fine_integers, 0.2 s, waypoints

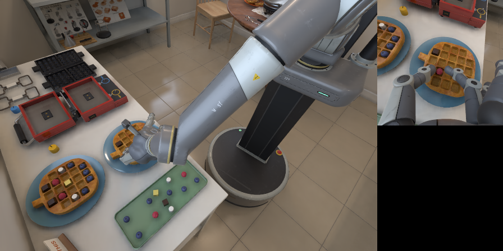R 650 -342 65, -1 -69 -73, -100 -6 7, 20, tips 0 -22 176, 30 124 157, 0 21 179, -30 122 160. Camera 823 -2 635, -51 -34 -79, -60 80 5
64956,-34248,6485,18459,-16822,6596,1971,0,-2248,17631,3034,12384,15718,0,2053,17857,-3034,12169,15976

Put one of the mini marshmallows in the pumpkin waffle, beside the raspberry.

64951,-32266,8261,18645,-16900,6609,2143,0,-2253,17626,3034,12368,15768,0,2138,17857,-3034,12554,15667
